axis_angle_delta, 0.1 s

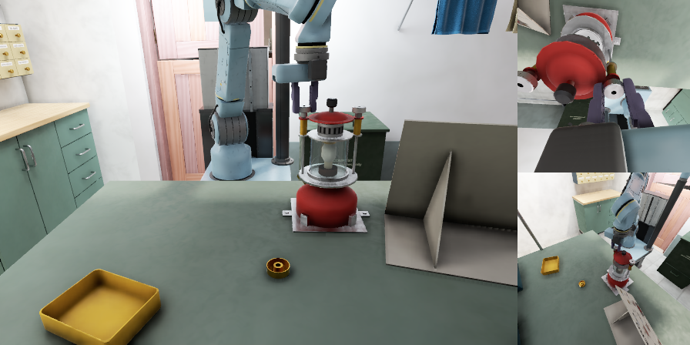R 477 241 259, 1 1 -100, 30 -95 0, 25. Base. Camera 1184 180 405, -92 -7 -39, -6 100 -3

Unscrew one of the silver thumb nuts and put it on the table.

position: -0.8 -0.3 0.0; rotation: -0.02 0.00 1.00 25.0; gripper: 1.7
base: 0.0 0.0 0.0
